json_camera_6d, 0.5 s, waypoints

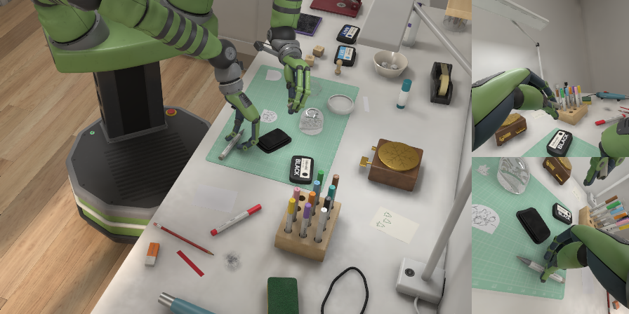R -2 -48 1569, -28 75 60, 82 51 -25, 28, tips 15 21 147, 24 66 146, 6 61 144. L 149 -129 1467, -8 99 -11, -47 6 88, 1, tips 15 -33 147, 23 -54 144, 6 -44 142. Camera 1097, 2 -71 -70
{"right": {"position": [-0.002, -0.048, 1.569], "rotation": [0.495, -0.426, 0.758, 0.824, 0.506, -0.254], "gripper": 0.028, "thumb": [0.015, 0.021, 0.147], "index": [0.024, 0.066, 0.146], "middle": [0.006, 0.061, 0.144]}, "left": {"position": [0.149, -0.129, 1.467], "rotation": [-0.881, -0.121, -0.458, -0.468, 0.065, 0.882], "gripper": 0.001, "thumb": [0.015, -0.033, 0.147], "index": [0.023, -0.054, 0.144], "middle": [0.006, -0.044, 0.142]}}

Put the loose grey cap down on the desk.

{"right": {"position": [-0.072, -0.064, 1.497], "rotation": [0.622, -0.393, 0.678, 0.777, 0.419, -0.470], "gripper": 0.026, "thumb": [0.015, 0.021, 0.146], "index": [0.024, 0.062, 0.144], "middle": [0.006, 0.061, 0.144]}, "left": {"position": [0.129, -0.106, 1.460], "rotation": [-0.954, 0.001, -0.299, -0.298, 0.051, 0.953], "gripper": 0.000, "thumb": [0.016, -0.040, 0.146], "index": [0.021, -0.043, 0.139], "middle": [0.006, -0.040, 0.140]}}
